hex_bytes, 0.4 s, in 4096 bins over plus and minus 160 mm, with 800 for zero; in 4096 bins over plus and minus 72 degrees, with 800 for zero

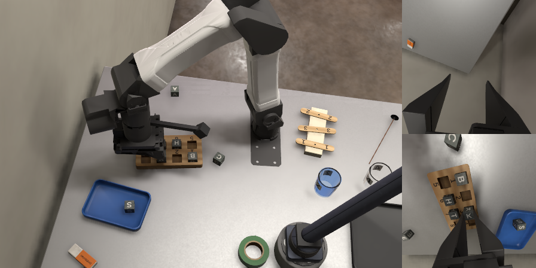R -57 931 545, 1 100 1, 4 0 -100, 19. L -102 844 20, -57 81 18, -6 18 -98, 75. Camera 973, 3 84 54, 100 -3 0

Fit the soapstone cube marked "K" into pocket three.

7FF81586E7FF7FC7FBCB7800800800800800800000
